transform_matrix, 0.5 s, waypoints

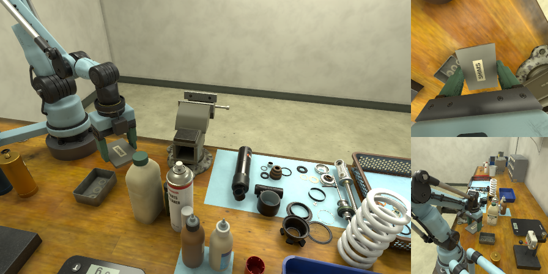R 205 87 83, -2 -3 -100, -15 99 -3, 70. Camera 756 -16 509, -66 47 -59, 56 83 2
matrix: -0.988 -0.153 -0.016 0.205 -0.153 0.988 -0.029 0.087 0.020 -0.026 -0.999 0.083; gripper: 0.070

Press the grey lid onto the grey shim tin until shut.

matrix: -0.914 0.401 -0.055 0.228 0.403 0.914 -0.034 0.036 0.037 -0.053 -0.998 0.087; gripper: 0.060
